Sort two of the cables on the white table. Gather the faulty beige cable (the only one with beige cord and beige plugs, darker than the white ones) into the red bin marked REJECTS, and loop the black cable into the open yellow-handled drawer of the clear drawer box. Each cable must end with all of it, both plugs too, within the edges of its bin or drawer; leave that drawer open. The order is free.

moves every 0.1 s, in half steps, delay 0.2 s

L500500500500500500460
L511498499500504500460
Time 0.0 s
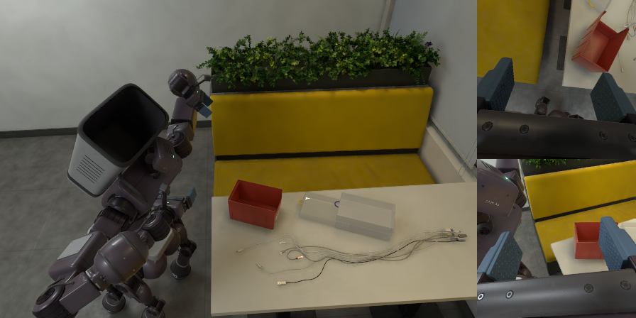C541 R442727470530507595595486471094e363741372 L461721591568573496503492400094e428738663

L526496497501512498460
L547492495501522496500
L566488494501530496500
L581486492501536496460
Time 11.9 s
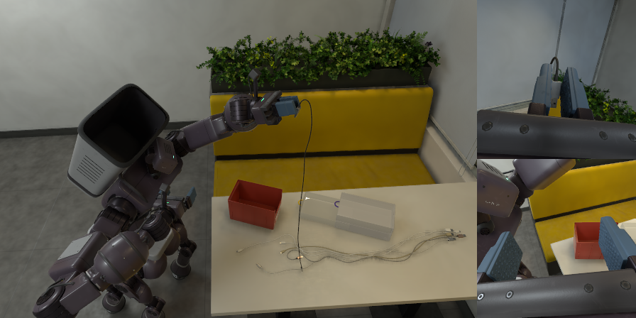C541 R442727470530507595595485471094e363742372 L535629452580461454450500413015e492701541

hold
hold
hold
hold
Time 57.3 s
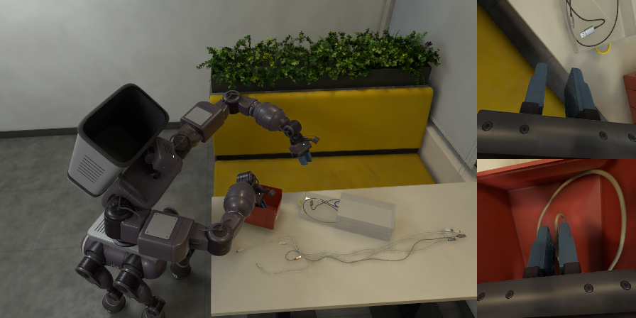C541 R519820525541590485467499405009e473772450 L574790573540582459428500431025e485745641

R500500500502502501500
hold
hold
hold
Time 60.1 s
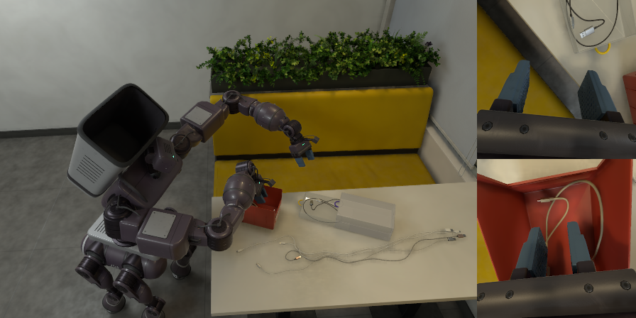C541 R518798525542590485467500406027e474759449 L574790574540582459428500431065e485745641

R504398487496492486540e494434486
R504404485496492484540
R506412485496492486540
R505430491497494489528
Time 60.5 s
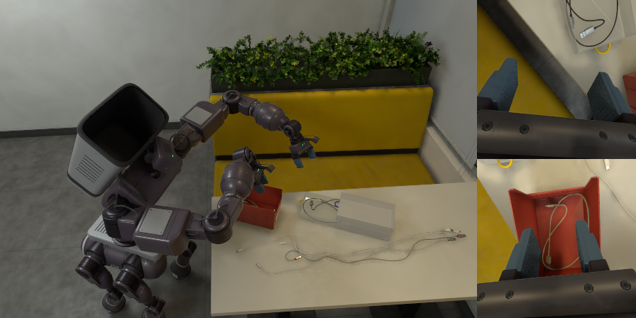C541 R518778523549586485471500404058e473747447 L574790574540582459428500431094e485745641

R502452492498496493500
R501476496499498496500
hold
hold
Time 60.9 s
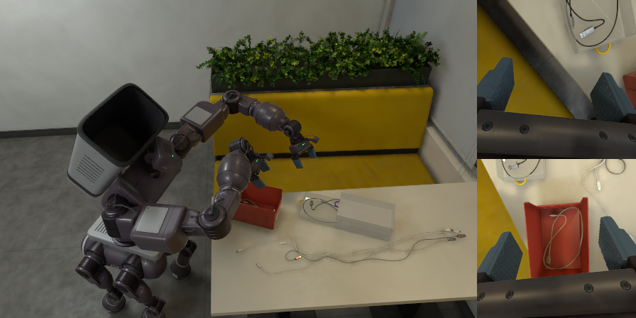C541 R519765521555582486475500403093e471741445 L574790574540582459428500431094e485745641

hold
hold
hold
hold
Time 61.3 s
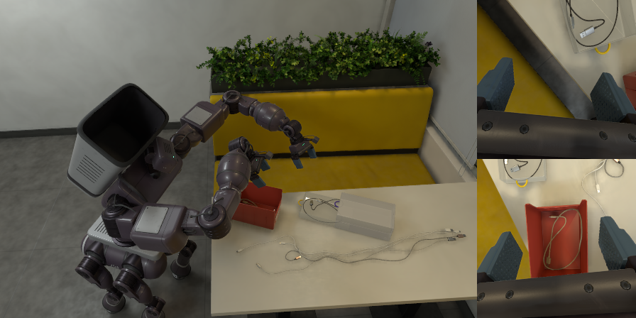C541 R519764521556582486475500403093e471741445 L574790573540582459428500431094e485745641

hold
hold
hold
hold
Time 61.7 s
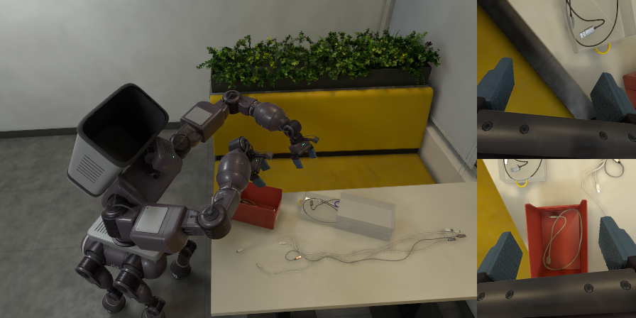C541 R519764521556582486475500403093e471741445 L574790573540582459428500431094e485745641

hold
hold
hold
hold
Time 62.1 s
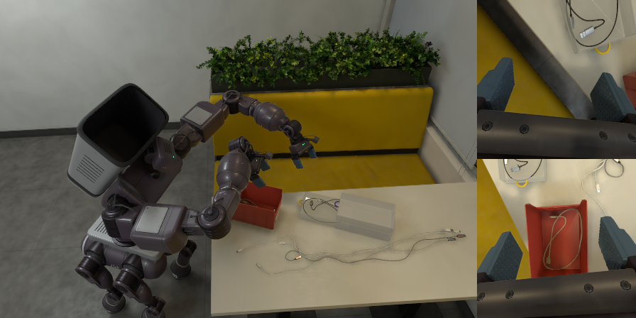C541 R519764521556582486475500403093e471741445 L574790573540582459428500431094e485745641

hold
hold
hold
hold
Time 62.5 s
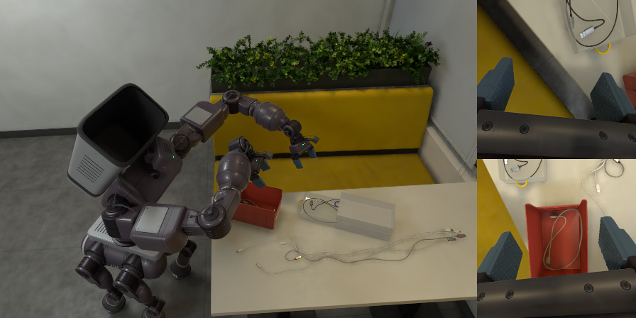C541 R519764521556582486475500403093e471741445 L574790573540582459428500431094e485745641

hold
hold
hold
hold
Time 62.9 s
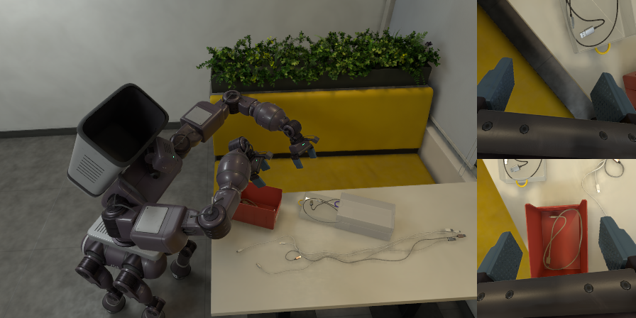C541 R519764521556582486475500403093e471741445 L574790573540582459428500431094e485745641

hold
hold
hold
hold
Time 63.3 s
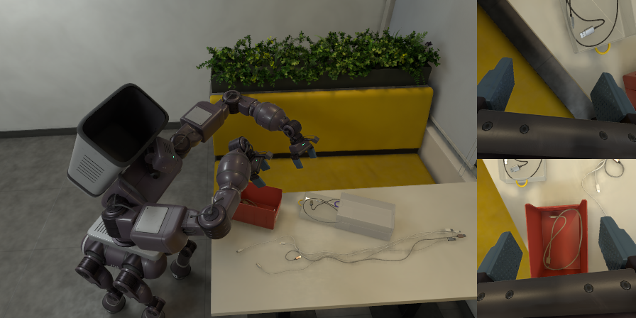C541 R519764521556582486475500403093e471741445 L574790573540582459428500431094e485745641

hold
hold
hold
hold
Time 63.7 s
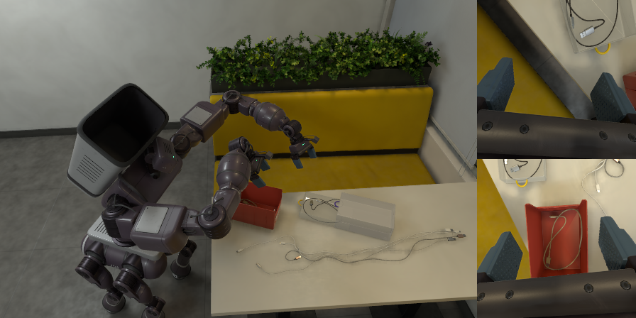C541 R519764521556582486475500403093e471741445 L574790573540582459428500431094e485745641

hold
hold
hold
hold
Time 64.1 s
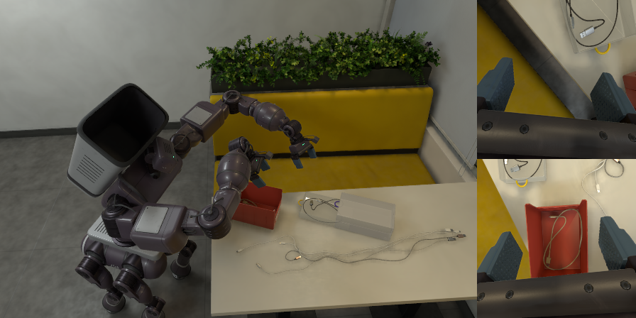C541 R519764521556582486475500403093e471741445 L574790573540582459428500431094e485745641

done
